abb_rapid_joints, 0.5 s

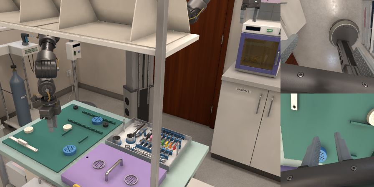R joints 69 93 -101 80 -58 7 30, 260 -731 101, 0 0 -100, -75 66 0, 29. L joints -12 140 26 114 -72 46 139, 399 412 510, 0 0 -100, 0 -100 0, 110. Torso joints 928. Base. Camera 1314 -957 760, -75 50 -43, 55 83 1
T_ROB_R: MoveAbsJ [68.8,93.2,-101.2,79.9,-58.1,6.8,30.1], vmax, fine, tool0;
T_ROB_R: g_MoveTo 28.8;
T_ROB_L: MoveAbsJ [-11.6,139.7,26.3,114.1,-71.9,46.3,139.3], vmax, fine, tool0;
T_ROB_L: g_MoveTo 110.0;
Set_torso [927.9];
Set_base [0.0,0.0,0.0];

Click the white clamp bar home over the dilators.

T_ROB_R: MoveAbsJ [61.0,88.7,-106.2,49.0,-52.2,27.3,31.2], vmax, fine, tool0;
T_ROB_R: g_MoveTo 31.8;
T_ROB_L: MoveAbsJ [-11.7,139.8,26.3,114.1,-71.9,46.3,139.3], vmax, fine, tool0;
Set_base [0.1,-0.1,0.0];
